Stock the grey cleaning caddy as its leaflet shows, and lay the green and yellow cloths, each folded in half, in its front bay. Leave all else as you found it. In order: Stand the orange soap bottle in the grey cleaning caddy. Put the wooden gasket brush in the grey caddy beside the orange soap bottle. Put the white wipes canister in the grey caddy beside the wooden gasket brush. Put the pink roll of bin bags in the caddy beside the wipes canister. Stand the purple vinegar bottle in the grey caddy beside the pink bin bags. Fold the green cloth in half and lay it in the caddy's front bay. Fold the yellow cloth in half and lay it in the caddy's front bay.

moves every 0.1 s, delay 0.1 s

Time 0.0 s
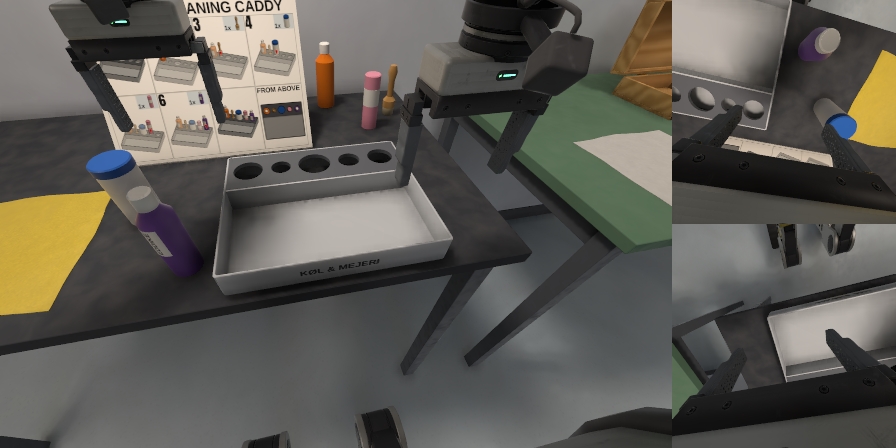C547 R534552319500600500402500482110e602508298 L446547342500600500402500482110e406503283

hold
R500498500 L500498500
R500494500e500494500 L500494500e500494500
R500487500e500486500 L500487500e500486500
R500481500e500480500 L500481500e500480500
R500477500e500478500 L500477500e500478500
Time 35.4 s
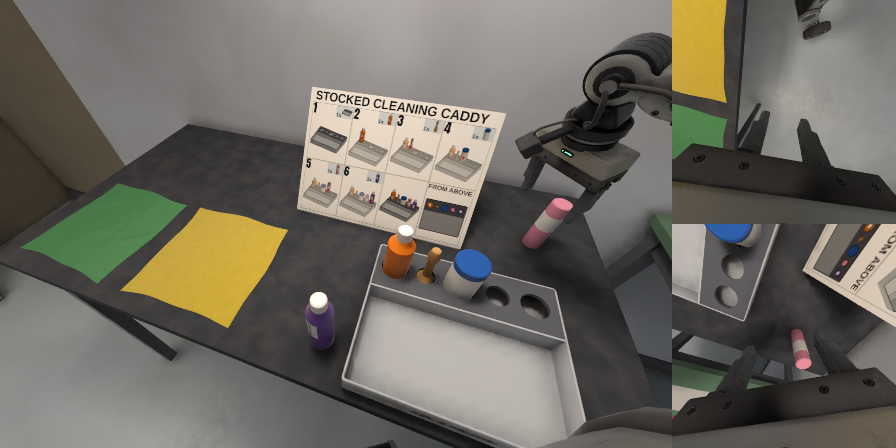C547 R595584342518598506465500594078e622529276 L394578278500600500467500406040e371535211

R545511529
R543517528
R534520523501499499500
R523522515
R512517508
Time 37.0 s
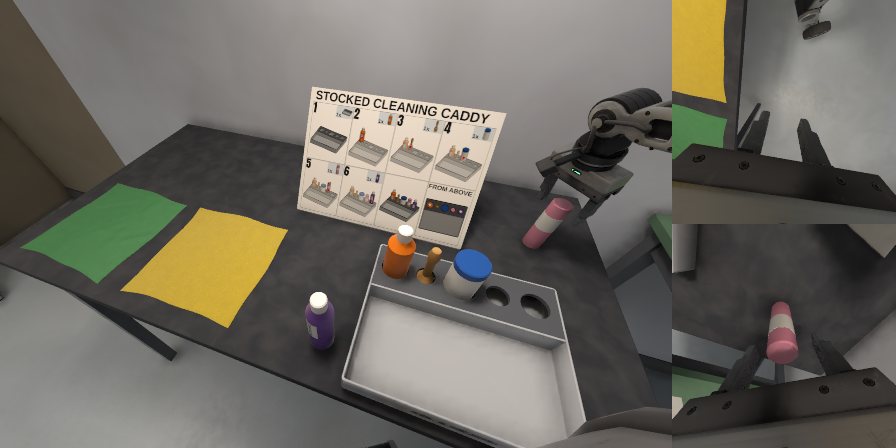C547 R619605356518598507464500593073e618532284 L394578278500600500467500406040e371535211

R500508500
hold
hold
hold
R500500500501500500460
R500500500501500500460
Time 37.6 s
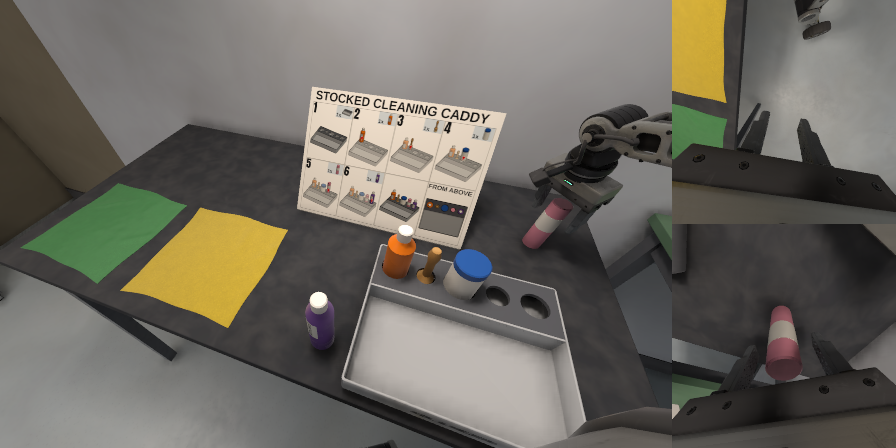C547 R619609356519598507465500594073e618533284 L394578278500600500467500406040e371535211

R500500500500500500470
hold
hold
hold
R498493498
R495480496
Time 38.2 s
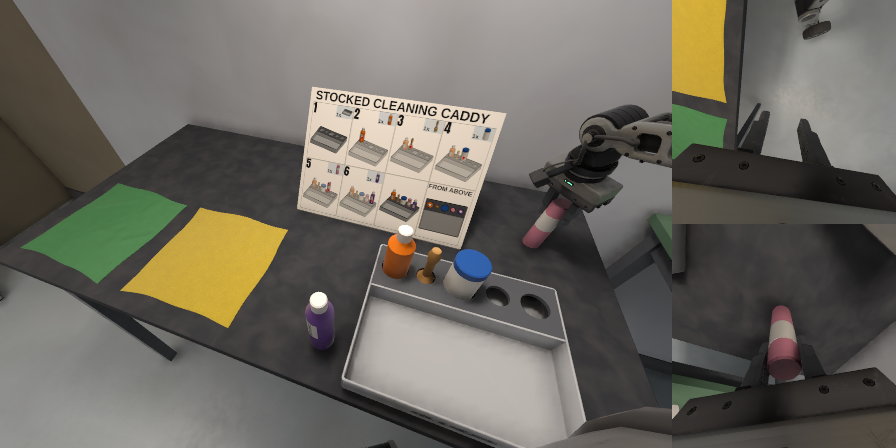C547 R619609356519598507465500594035e618533284 L394578278500600500467500406040e371535211

R489469489
R480465479
R472468471
R467474467
R465481464
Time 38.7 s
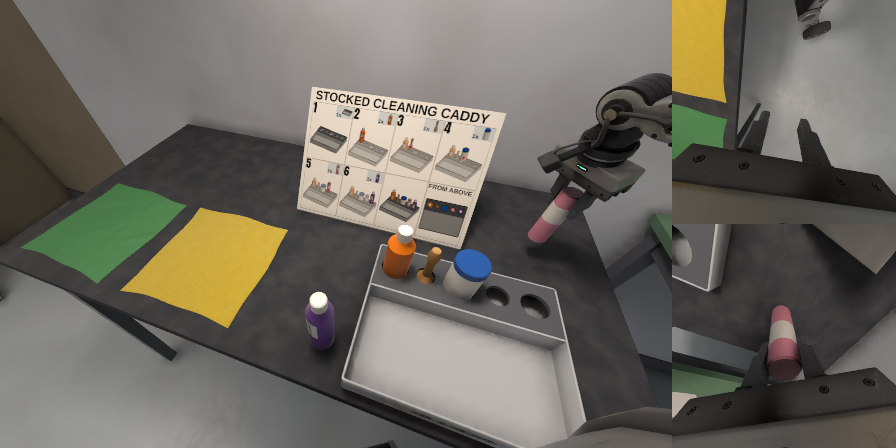C547 R611595348519598507465500594035e622531276 L394578278500600500467500406040e371535211

R464486463
R462491462
R461495462
R462500462
R464506463499499501500
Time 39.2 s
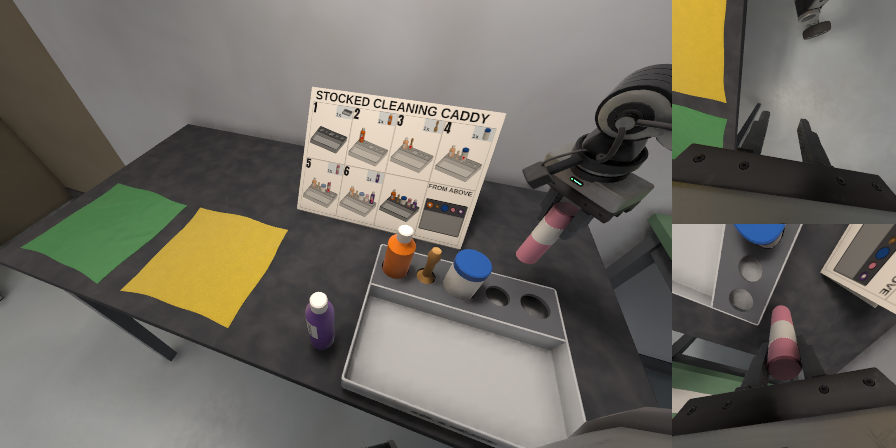C547 R591588328519598508465499594035e625532267 L394578278500600500467500406040e371535211

R470513469
R479518479
R489515489
R495507496
hold
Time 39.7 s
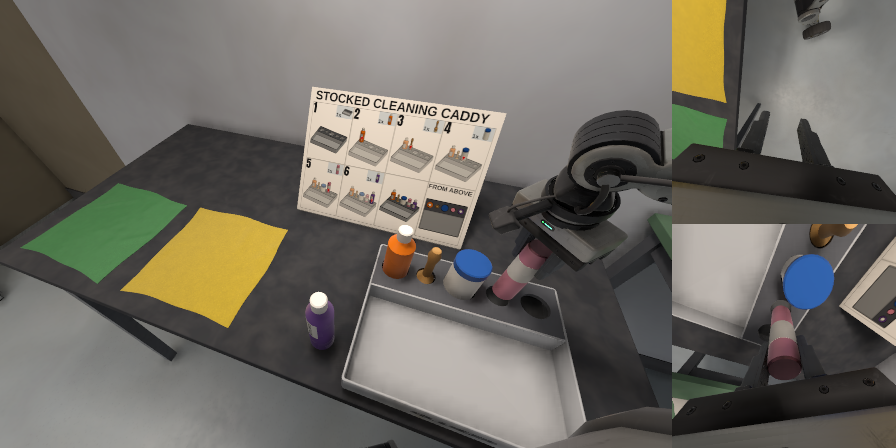C547 R578594315518598507464500593035e625533268 L394578278500600500467500406040e371535211

hold
hold
R500502501
R500504501
R500506501
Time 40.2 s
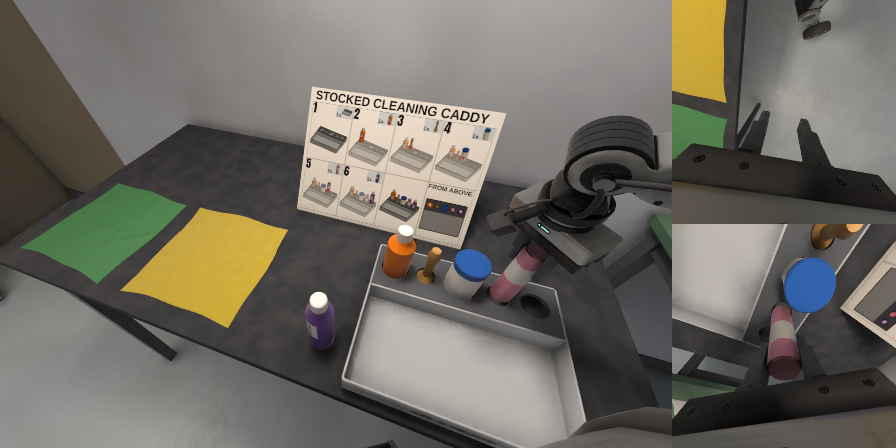C547 R577595315518598507464500593035e625533268 L394578278500600500467500406040e371535211

R500508500
R500513499
R500517500
R500518500
R500519500
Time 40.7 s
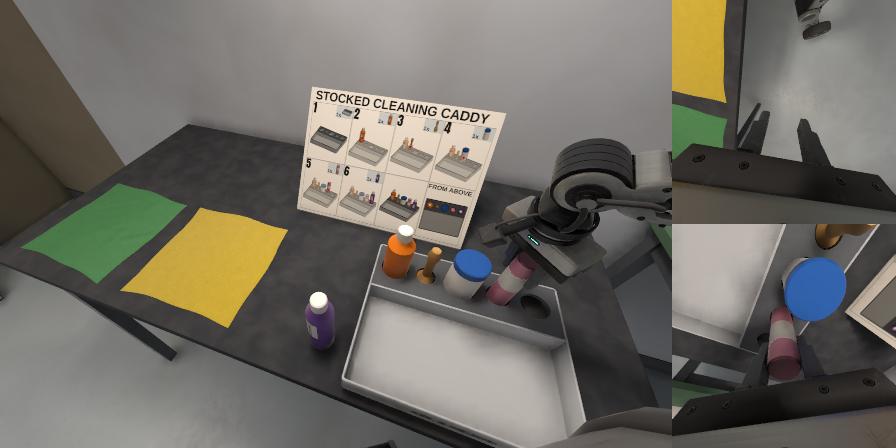C547 R577602315518598507464500593035e625533269 L394578278500600500467500406040e371535211

R500515500
R500510500
R499505499
hold
R500500500
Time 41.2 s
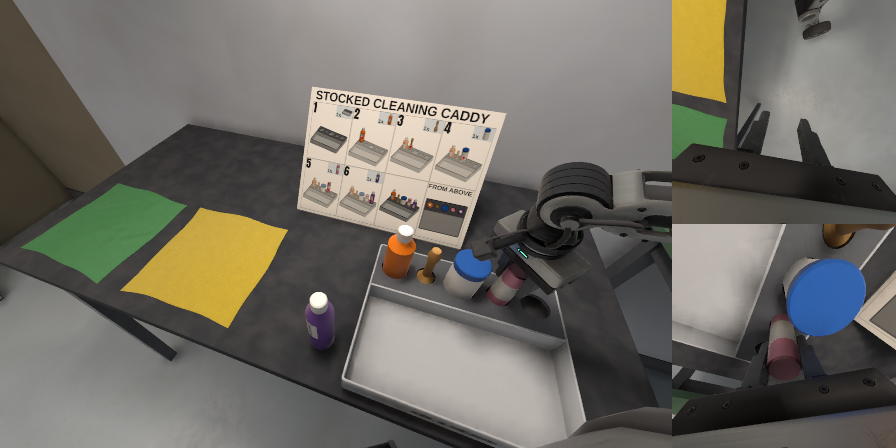C547 R577608315518598507464500593035e624534271 L394578278500600500467500406040e371535211

hold
R500500500500500499540
R500500500500500499540
R500500500500500500540
R500500500500500500516
hold
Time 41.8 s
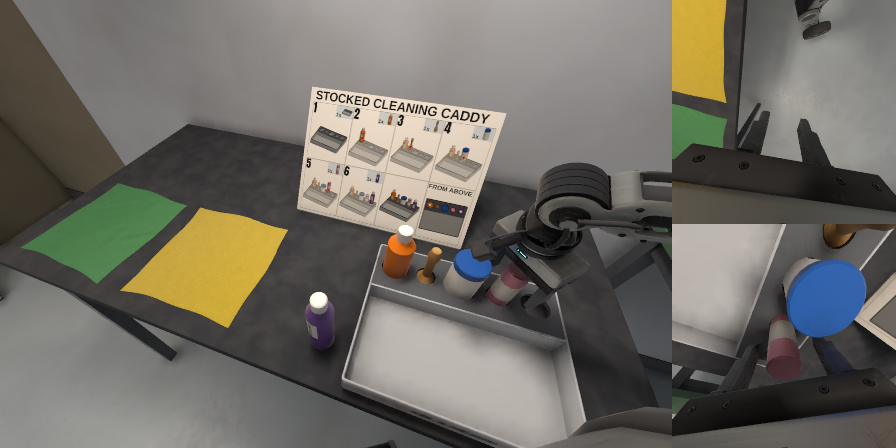C547 R577608315519598507464500593075e624534271 L394578278500600500467500406040e371535211

hold
R500498500
R500487500
R499475500
R491471499
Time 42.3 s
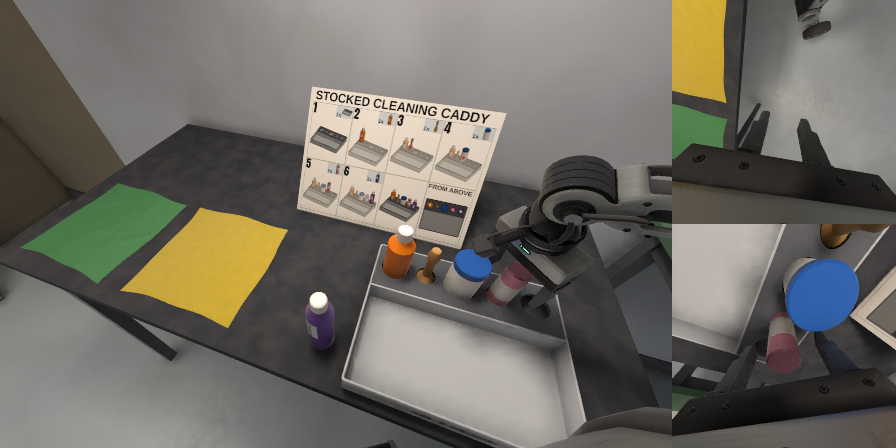C547 R577604315519598507464500593080e624534271 L394578278500600500467500406040e371535211

R482473497
R469477494
R459480493
R453484492e476490544
R451487492
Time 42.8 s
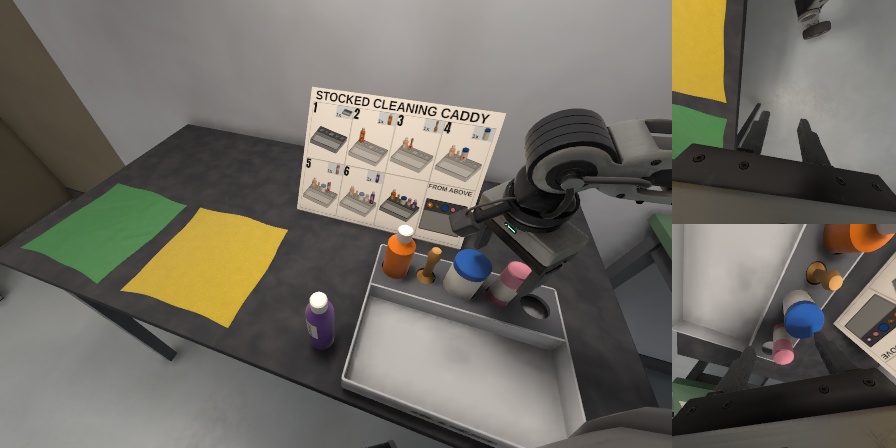C547 R562591312519598507464500593080e620532280 L394578278500600500467500406040e371535211

R451489491
R450490491
R450492491
R450494491
R450495491e448491531
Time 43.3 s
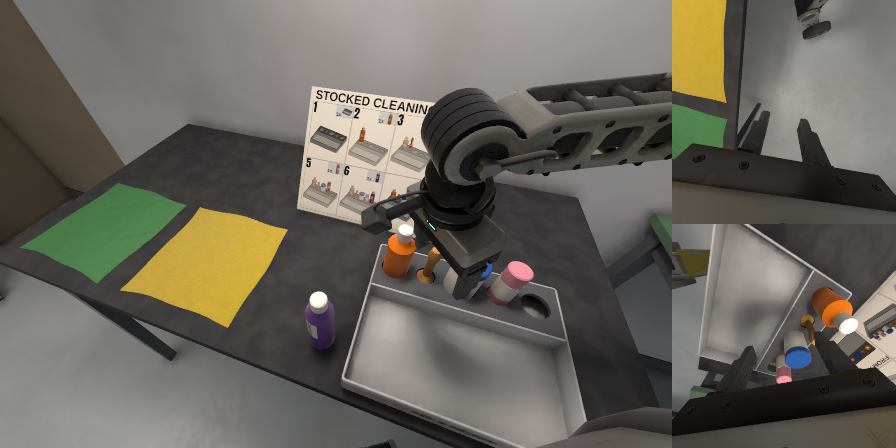C547 R535585308519598507464500593080e599527305 L394577278500600500467500406040e371535211

R450496491
R450498491
R450501491
R452504492
R455507492
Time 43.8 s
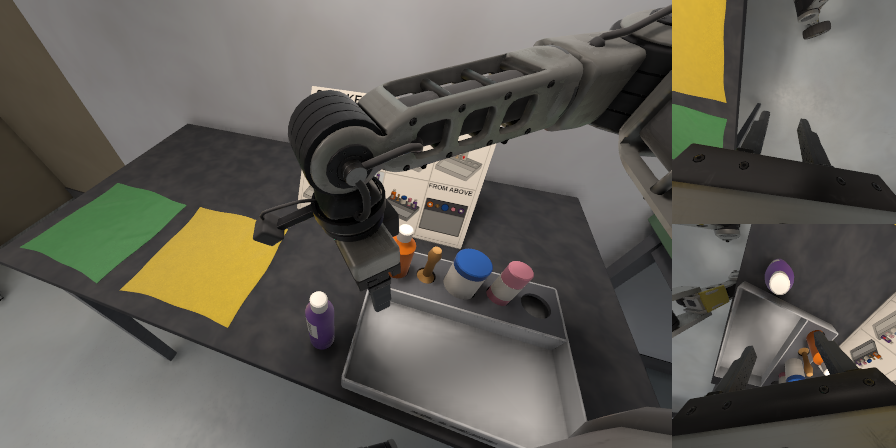C547 R508584303519598507464500593080e569524319 L394577278500600500467500406040e371535211

R467512494
R480514497
R492510499
hold
R500500500
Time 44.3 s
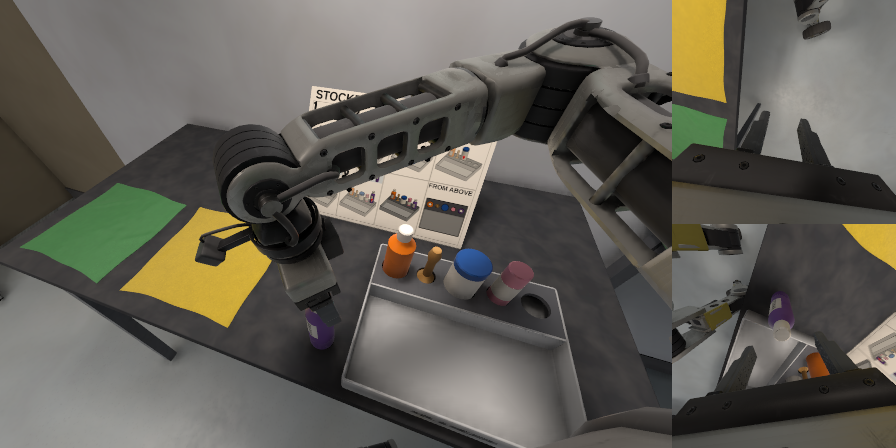C547 R495589301519598507464500593080e553527321 L394577278500600500467500406040e371535211

hold
R500501500
R500508500
R500516500
R499524500
R499529500
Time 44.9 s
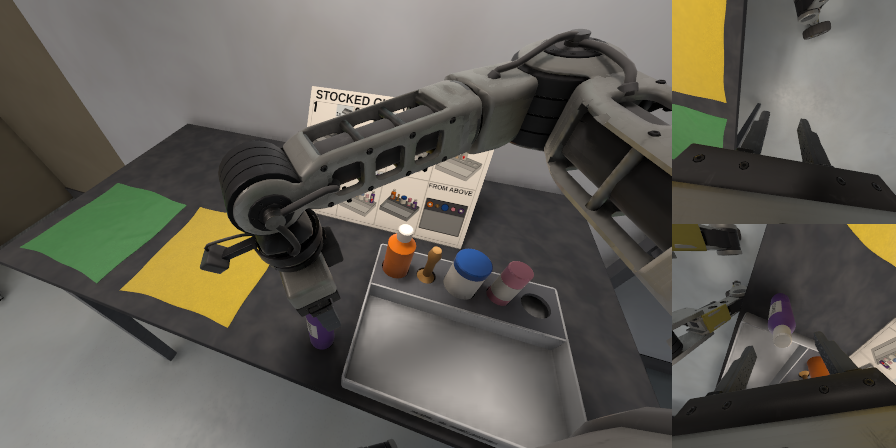C547 R495594301519598507464500593080e552529321 L394577278500600500467500406040e371535211

R500531499500501500500
R500531499
R500526500
R500519500500500501500
R500510500
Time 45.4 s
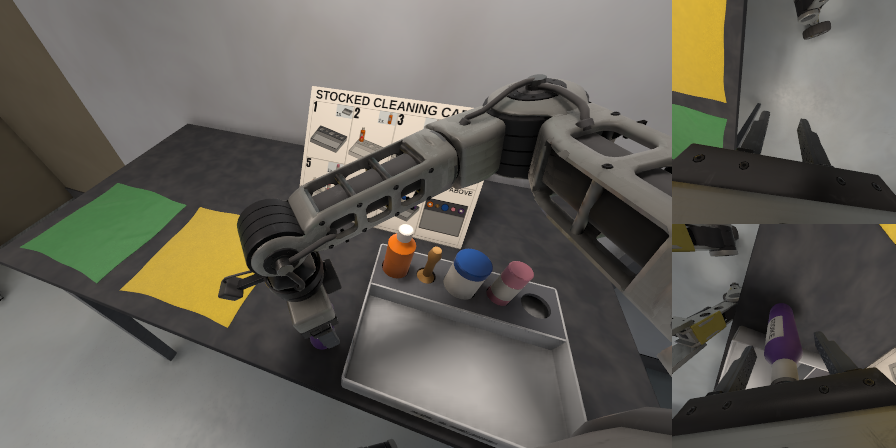C547 R495609301519598507465500594080e551538321 L394577278500600500467500406040e371535211

hold
hold
hold
R500500500500500500460
R500500500500500500460
R500500500500500500462
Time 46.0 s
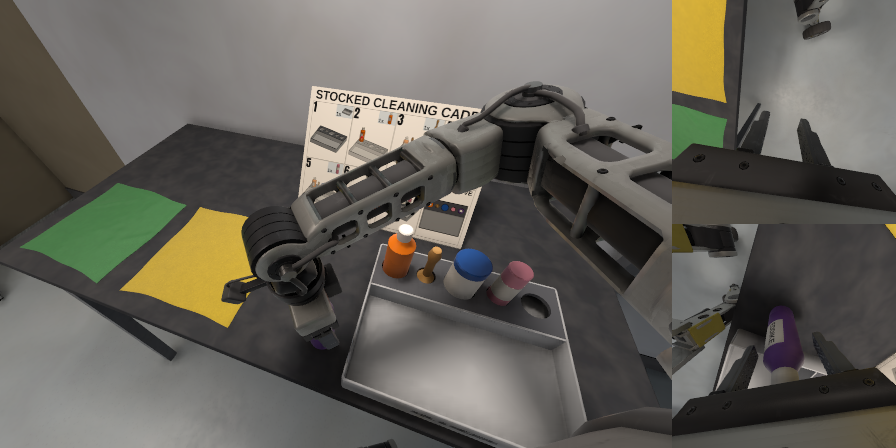C547 R495611301518598507465500594060e551540321 L394577278500600500467500406040e371535211

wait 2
R500500500500500500493
R500492500500500500504
R500479500
R505466501
R513458501
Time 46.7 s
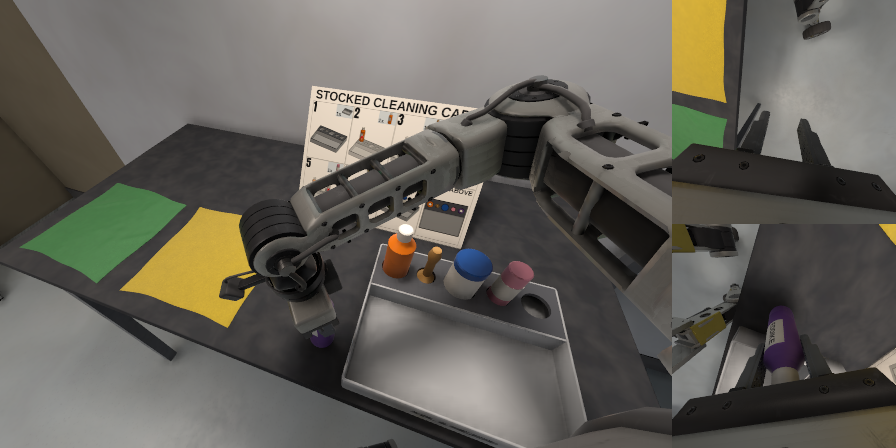C547 R495607301518598507465500594045e551538321 L394577278500600500467500406040e371535211

R524457502
R535461503
R542466504e545476492
R545469505
R548472505
